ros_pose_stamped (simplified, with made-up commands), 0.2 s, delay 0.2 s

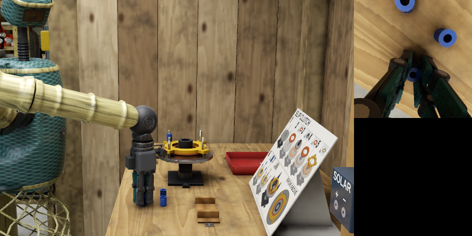R 613 -432 26, 0 0 -100, 53 -85 0, 14. Base. Camera 881 -1688 512, -13 97 -19, 99 14 1
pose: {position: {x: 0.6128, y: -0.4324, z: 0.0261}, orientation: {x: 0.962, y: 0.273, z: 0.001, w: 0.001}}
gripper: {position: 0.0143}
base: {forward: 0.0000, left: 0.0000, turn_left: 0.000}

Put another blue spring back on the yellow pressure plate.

pose: {position: {x: 0.6190, y: -0.4175, z: 0.0912}, orientation: {x: 0.962, y: 0.273, z: 0.001, w: 0.001}}
gripper: {position: 0.0004}
